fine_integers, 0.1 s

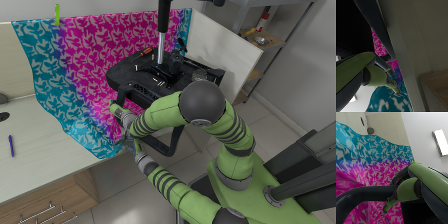R 413 -714 133, -37 -74 -56, 65 -63 41, 29, tips 15 17 148, 23 64 143, 6 59 143. L 503 -564 32, 75 -63 -21, 62 77 -14, 0, tips 18 -30 147, 23 -45 144, 8 -40 143. Camera 537 -124 785, -39 -52 -76, -87 49 11
41339,-71386,13323,21949,6634,-8392,2946,1517,1718,14798,2308,6412,14340,603,5914,14296,50345,-56415,3203,5043,17526,-6040,0,1838,-2951,14700,2285,-4469,14352,796,-3986,14295

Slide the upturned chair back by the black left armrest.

41429,-71409,13460,21984,6659,-8420,1338,1611,4859,14580,1995,4118,13441,600,4915,13795,50377,-56382,3188,5042,17522,-6028,0,1827,-6751,14002,1724,-2406,13208,480,-2904,13675
